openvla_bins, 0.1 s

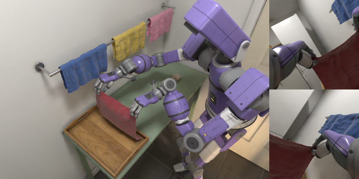R -191 18 1023, -50 81 32, -70 -16 -69, 0, tips 14 44 122, 21 54 125, 4 57 124, -12 51 120. L -7 118 906, -51 80 32, 63 9 77, 0, tips 16 -42 123, 22 -53 125, 4 -52 124, -12 -46 121. Base. Camera 972, -2 -74 -68

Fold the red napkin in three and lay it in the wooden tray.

125 132 128 129 129 126 0 128 128 128 128 128 128 128 128 128 128 128 128 125 132 128 129 129 127 1 128 128 128 128 128 128 128 128 128 128 128 128 128 128 128
